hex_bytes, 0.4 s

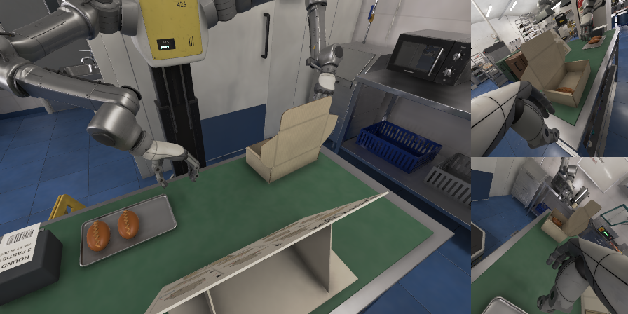R -180 442 463, 4 100 -8, 89 0 45, 64, tips 12 11 134, 25 91 135, 6 91 135, -11 91 132. L 335 422 868, -19 98 -6, 13 8 99, 29, tips 15 -28 134, 25 -73 136, 6 -73 136, -11 -74 131. Base. Camera 1420, -1 62 78, 100 2 0

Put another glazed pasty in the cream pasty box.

7BE3588618017FB88D61C8008008008008008008008008008008008008057FF7FE800800800B79800800800800800800800800800800800800800800800
